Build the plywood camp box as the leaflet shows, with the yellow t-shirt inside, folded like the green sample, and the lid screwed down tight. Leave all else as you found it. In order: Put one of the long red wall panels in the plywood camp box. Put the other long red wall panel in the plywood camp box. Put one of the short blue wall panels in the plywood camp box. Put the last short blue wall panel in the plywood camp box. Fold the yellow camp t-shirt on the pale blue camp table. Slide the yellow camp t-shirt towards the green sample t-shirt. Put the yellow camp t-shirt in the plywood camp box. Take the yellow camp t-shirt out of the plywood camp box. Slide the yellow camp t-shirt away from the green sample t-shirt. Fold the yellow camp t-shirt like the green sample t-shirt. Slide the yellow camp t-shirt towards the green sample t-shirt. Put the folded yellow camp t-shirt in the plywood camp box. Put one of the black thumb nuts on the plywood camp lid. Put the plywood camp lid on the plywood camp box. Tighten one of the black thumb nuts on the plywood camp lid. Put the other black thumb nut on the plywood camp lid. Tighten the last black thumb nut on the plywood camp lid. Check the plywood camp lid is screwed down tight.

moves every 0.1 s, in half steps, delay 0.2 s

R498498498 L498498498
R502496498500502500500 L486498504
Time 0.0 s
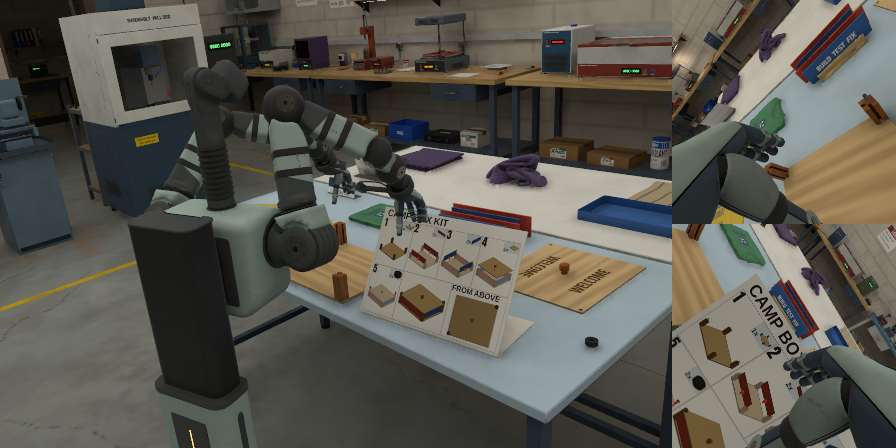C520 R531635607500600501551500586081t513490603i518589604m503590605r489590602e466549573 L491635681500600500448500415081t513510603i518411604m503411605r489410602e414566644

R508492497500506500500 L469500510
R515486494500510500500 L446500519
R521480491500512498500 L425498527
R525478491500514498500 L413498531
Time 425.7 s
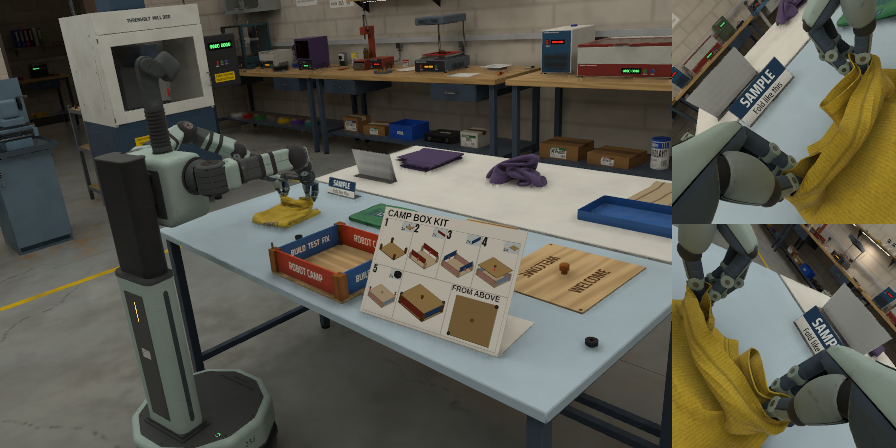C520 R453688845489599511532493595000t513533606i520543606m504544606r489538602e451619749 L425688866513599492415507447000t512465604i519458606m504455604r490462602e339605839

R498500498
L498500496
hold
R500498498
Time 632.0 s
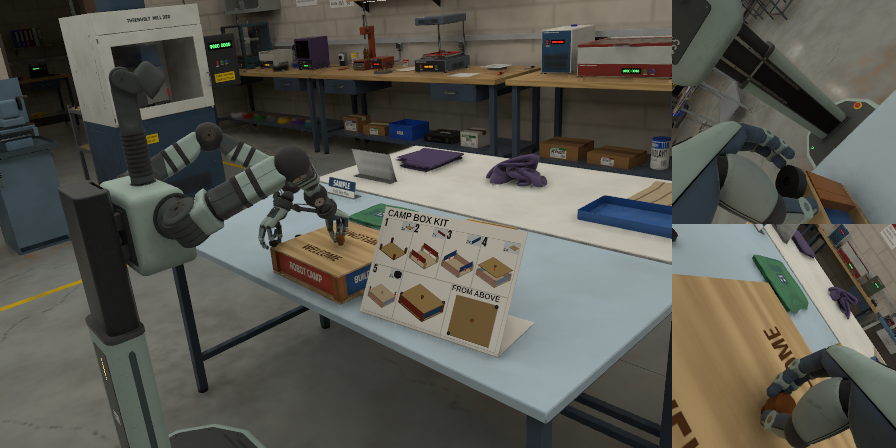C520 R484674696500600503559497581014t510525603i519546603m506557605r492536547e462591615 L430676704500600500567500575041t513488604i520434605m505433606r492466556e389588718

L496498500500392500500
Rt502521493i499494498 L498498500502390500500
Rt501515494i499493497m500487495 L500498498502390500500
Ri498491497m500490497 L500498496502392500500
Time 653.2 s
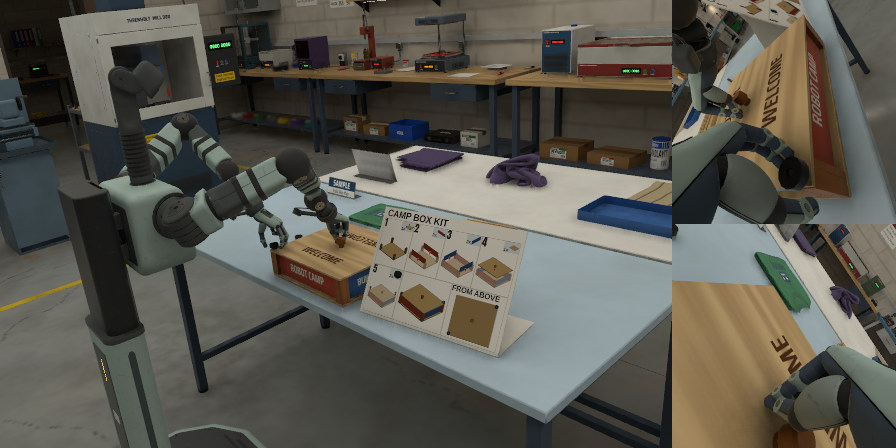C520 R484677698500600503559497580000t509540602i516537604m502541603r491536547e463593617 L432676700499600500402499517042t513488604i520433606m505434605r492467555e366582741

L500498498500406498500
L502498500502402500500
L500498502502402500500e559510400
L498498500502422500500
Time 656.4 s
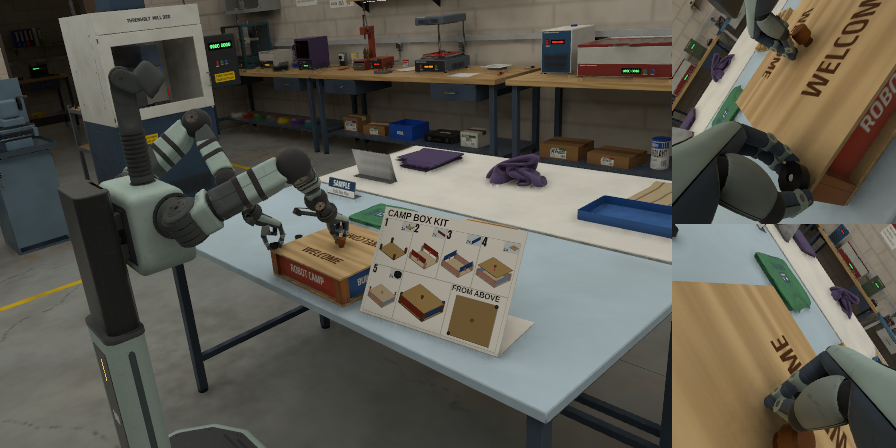C520 R484677698500600503559497580000t509540602i516537604m502541603r491536547e463593617 L433676699500600500410500457021t513480604i520446606m504446605r492466549e382577718

L498498500500550500500t503467485i496521491m500516492r500499499
L498498500498518500500t503467486r500499499
Li496522491
hold
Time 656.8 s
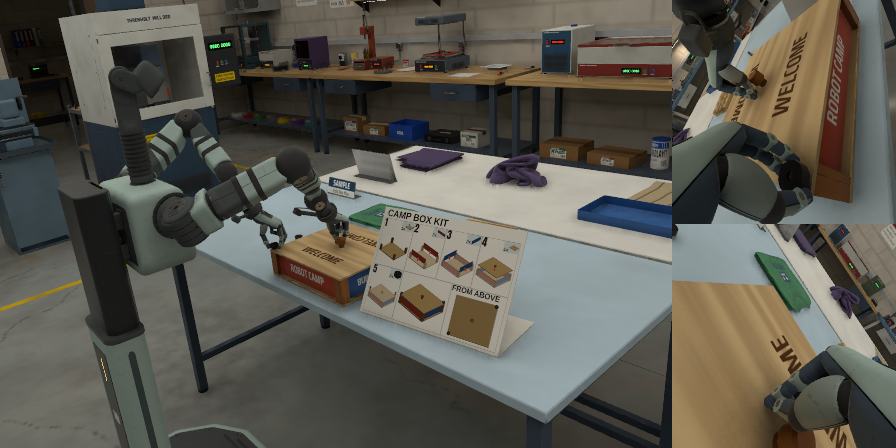C520 R484677698500600503559497580000t509540602i516537604m502541603r491536547e463593617 L433676699500600500400500502020t513479604i519445606m503447605r492465548e371579734

L496500502500506500500
L496500500500536500500t501474490i498518493m502511495r500499499
L496500500500566502500t500477492i498517494m502510496
L496500500500580500500t501473490i497518493m501512495
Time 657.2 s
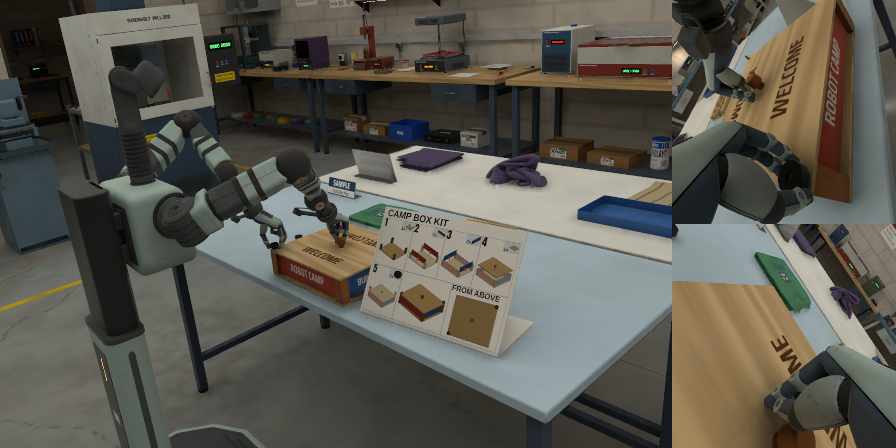C520 R484677698500600503559497580000t509540602i516537604m502541603r491536547e463593617 L433676699500600500400500508020t513479604i520445606m503447604r492464547e370580735

L496500500498584500500t502470488i496520492m500514493
L496500500498584500500t503467486i495521491m500516492
L496500500500582500500t504468486
L496500500500582500500
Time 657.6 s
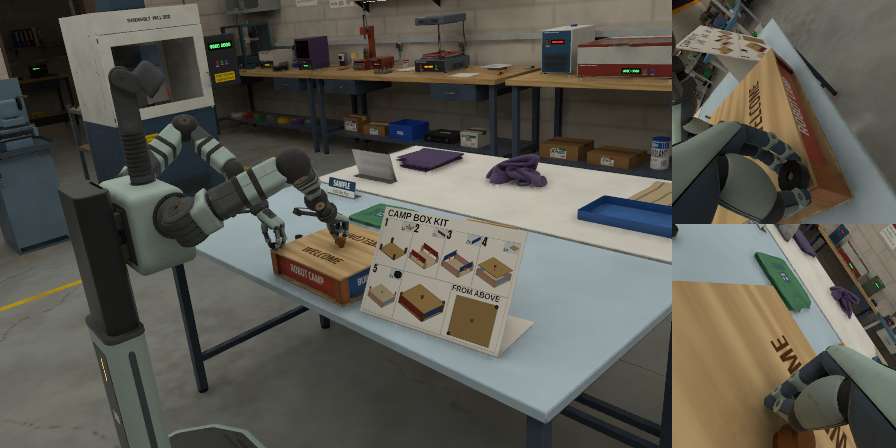C520 R484677698500600503559497580000t509540602i516537604m502541603r491536547e463593617 L433676699500600500421500561020t511478604i522446606m504446605r492464546e366584742

L496498500500576500500i495522491
L496498502500546500500
hold
L496498502500502502500
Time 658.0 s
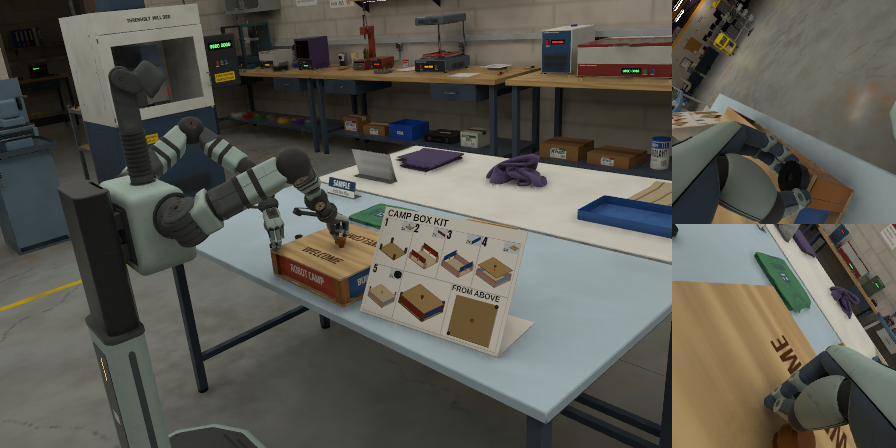C520 R484677698500600503559497580000t509540602i516537604m502541603r491536547e463593617 L433676699500600500465500594021t511479604i516445606m505447605r492464546e371586740

hold
hold
L496500502500528500500
L496500502500558500500
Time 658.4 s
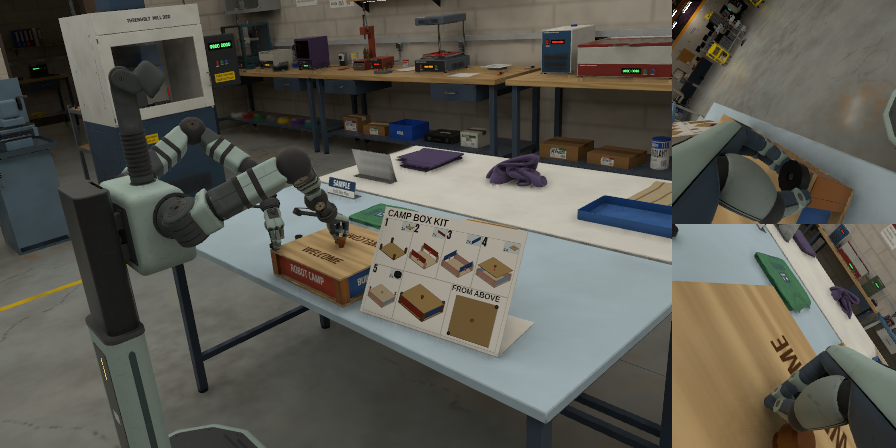C520 R484677698500600503559497580000t509540602i516537604m502541603r491536547e463593617 L433676699500600500468500595021t511479604i514445606m504447605r492464546e372586739

L496498502500570500500
L496498502500570500500
L496498502502570500500t502468486i503524490m500515493
L496498502502566502500
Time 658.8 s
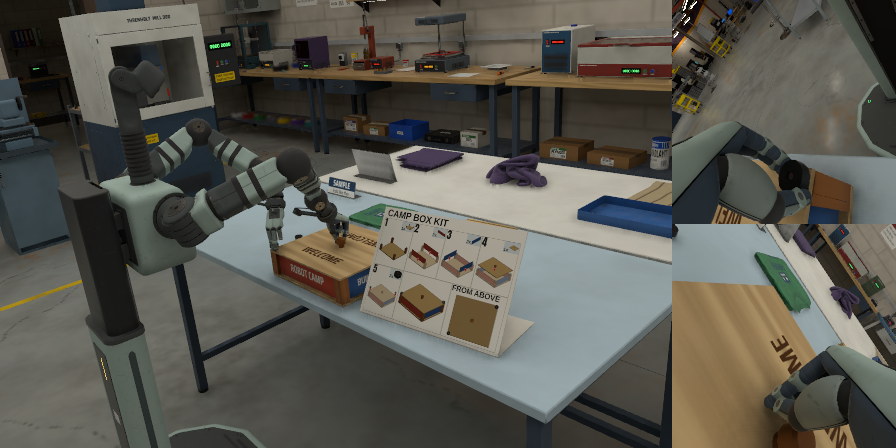C520 R484677698500600503559497580000t509540602i516537604m502541603r491536547e463593617 L433676699500600499508501600021t512479604i514445606m504447605r492464546e378587734

L497498504500540502500
L497498504500516500500
hold
hold
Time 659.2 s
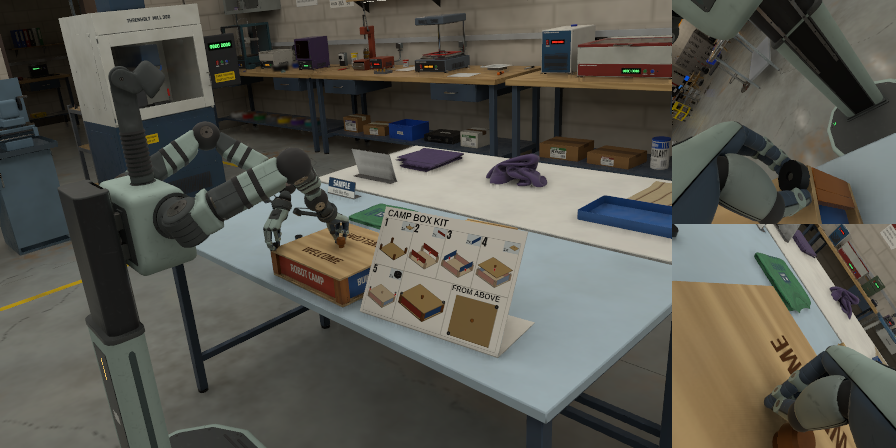C520 R484677698500600504559497581000t509540602i516537604m502541603r491536547e463593617 L432676698500600499544501590021t511479604i514445606m504447605r492464546e386589724

L498498504502524502500
L498498504502550500500
L498498500500562500500t502468486
L498498500500560500500
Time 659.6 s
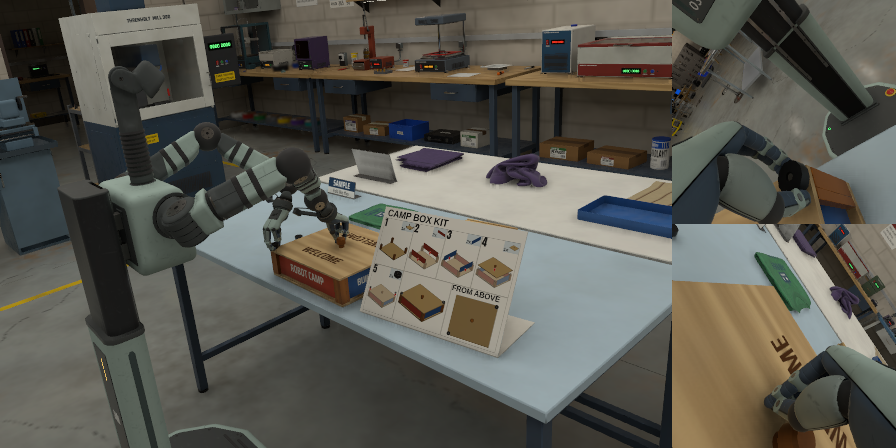C520 R484677698500600503559497580000t509540602i516537604m502541603r491536547e463593617 L432676699500600500555500583021t511479604i514445606m504447605r492464546e387589722

L498498500500538500500t501471488i503522491m500513494
Lt502468486i503524490m500515493
Li501523490
Lt504471489i500520492m500513495
